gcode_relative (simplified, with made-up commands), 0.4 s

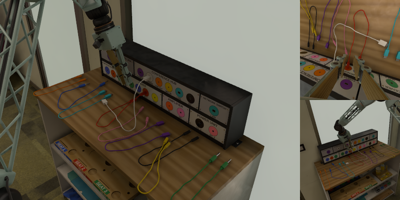R 382 -721 151, -33 -13 -93, 94 0 -34, 24. Base. Camera -547 -4 817, 61 -57 -56, -69 -73 0

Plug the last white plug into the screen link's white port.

G91 G1 X6.3 Y32.0 Z9.4 A1.5 B-2.6 C11.4 S41.3
